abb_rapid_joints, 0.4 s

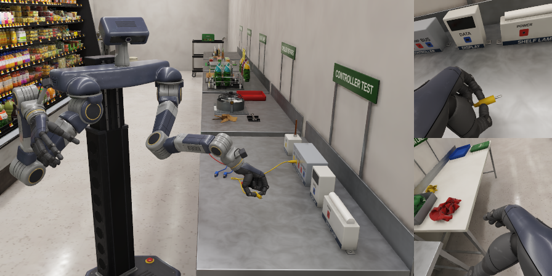R joints 89 56 -24 114 71 -102 64, 382 -447 316, 58 52 -63, 59 -80 -11, 96, tips 15 -12 123, 21 106 124, 4 106 125, -13 107 122, -28 104 102. L joints -46 60 59 62 -76 -68 76, 659 123 61, 33 -14 -93, -34 -94 2, 0, tips 18 -35 106, 19 -56 108, 6 -45 63, -10 -42 56, -22 -41 51. Torso joints 568. Base. Camera 1449 -968 706, -66 69 -30, 72 70 1
T_ROB_R: MoveAbsJ [89.0,56.5,-23.7,114.1,70.7,-101.9,64.2], vmax, fine, tool0;
T_ROB_R: g_MoveTo 96.0;
T_ROB_R: Set_thumb [14.9,-12.0,123.1];
T_ROB_R: Set_index [21.1,105.6,124.2];
T_ROB_R: Set_middle [3.9,106.3,125.3];
T_ROB_R: Set_ring [-12.6,106.7,121.6];
T_ROB_R: Set_little [-28.2,104.3,102.2];
T_ROB_L: MoveAbsJ [-46.0,60.4,59.5,62.2,-75.8,-68.0,76.2], vmax, fine, tool0;
T_ROB_L: g_MoveTo 0.2;
T_ROB_L: Set_thumb [17.6,-35.3,105.7];
T_ROB_L: Set_index [18.6,-56.3,107.5];
T_ROB_L: Set_middle [6.5,-44.7,62.9];
T_ROB_L: Set_ring [-10.3,-41.5,56.3];
T_ROB_L: Set_little [-21.7,-41.4,51.3];
Set_torso [568.4];
Set_base [0.0,0.0,0.0];

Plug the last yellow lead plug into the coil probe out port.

T_ROB_R: MoveAbsJ [89.0,56.5,-23.8,114.1,70.6,-101.9,64.2], vmax, fine, tool0;
T_ROB_L: MoveAbsJ [-47.9,56.6,67.0,81.8,-71.8,-73.1,68.4], vmax, fine, tool0;
T_ROB_L: g_MoveTo 0.0;
T_ROB_L: Set_thumb [20.7,-55.8,92.7];
T_ROB_L: Set_index [23.1,-37.1,94.6];
T_ROB_L: Set_middle [6.5,-44.7,62.8];
T_ROB_L: Set_ring [-10.3,-43.5,55.3];
T_ROB_L: Set_little [-21.2,-41.1,51.4];
